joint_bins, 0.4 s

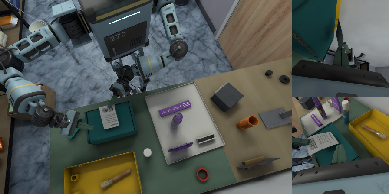R joints 118 81 -116 99 -49 44 -57, 488 -386 198, 44 61 -65, 81 -59 0, 0. L joints 82 -3 -103 96 -21 -51 12, 417 -257 178, 62 -78 -10, 13 -3 99, 0. Torso joints 503. Base. Camera 743 -179 940, -34 14 -93, 45 89 -3

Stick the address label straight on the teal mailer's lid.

128 128 128 128 128 128 127 0 128 123 129 122 129 132 127 1 128 128 128 128
